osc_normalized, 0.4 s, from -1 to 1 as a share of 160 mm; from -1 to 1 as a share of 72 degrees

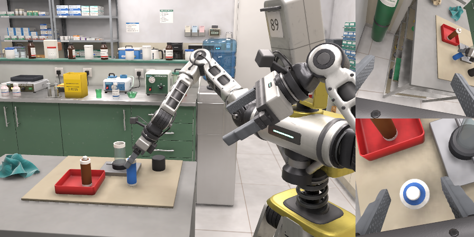R 382 -489 110, 45 -36 -81, -63 -78 0, 73. L 384 110 416, 49 -63 -60, -61 -74 28, 110. Base. Camera 796 627 603, -47 -84 -27, -88 48 0

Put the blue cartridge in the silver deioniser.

[0.000, -0.001, 0.002, 0.000, 0.000, 0.000, 1.00, 0.000, 0.000, 0.000, 0.000, 0.000, 0.000, -1.00, 0.000, 0.000, 0.000]
